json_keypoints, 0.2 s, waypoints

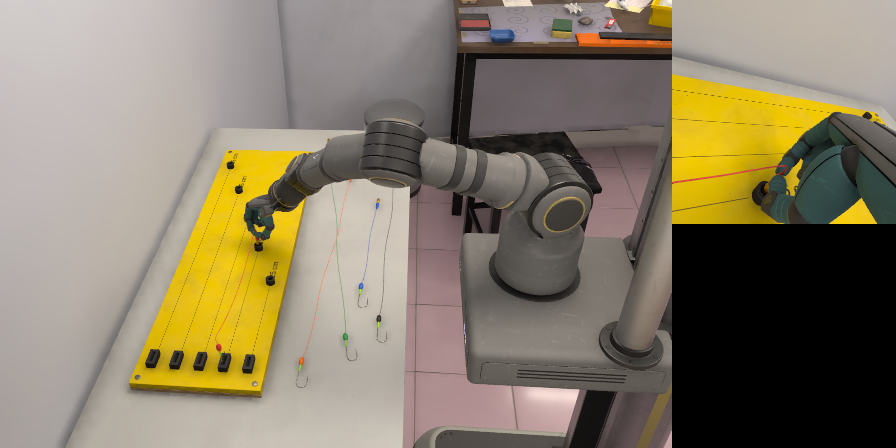R 584 -180 53, 18 19 -97, 74 -68 1, 0, tips 15 30 91, 16 45 92, 6 36 57. Base. Camera 279 860 935, 10 -77 -63, -99 -10 -4
{"arm": {"points": [562.3, -202.7, 168.8, 576.3, -173.5, 52.8, 591.1, -187.0, 52.9], "thumb": [14.7, 30.1, 90.6], "index": [15.7, 44.6, 91.7], "middle": [5.6, 36.4, 56.9]}, "base": [0.0, 0.0, 0.000]}

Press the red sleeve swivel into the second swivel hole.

{"arm": {"points": [562.1, -202.1, 157.7, 575.5, -172.9, 41.6, 590.3, -186.4, 41.6], "thumb": [17.2, 46.6, 81.2], "index": [19.7, 28.6, 80.8], "middle": [5.6, 36.4, 54.2]}, "base": [0.2, 0.1, 0.000]}
